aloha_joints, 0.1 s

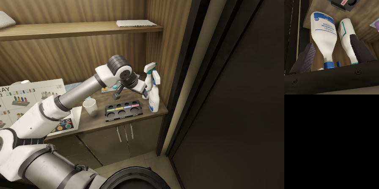R joints -64 91 63 130 86 82 -25, 664 -64 295, 41 -33 -85, 67 75 3, 69. Torso joints 650. Base. Camera 253 -13 649, 74 -12 -67, -16 -99 0
[-1.124, 1.586, 1.096, 2.271, 1.509, 1.437, -0.443, 0.63, 0.650, 0.000, 0.000, 0.000]

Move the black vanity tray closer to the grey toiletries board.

[-1.130, 1.550, 1.137, 2.173, 1.417, 1.497, -0.144, 0.63, 0.650, 0.000, 0.000, 0.000]
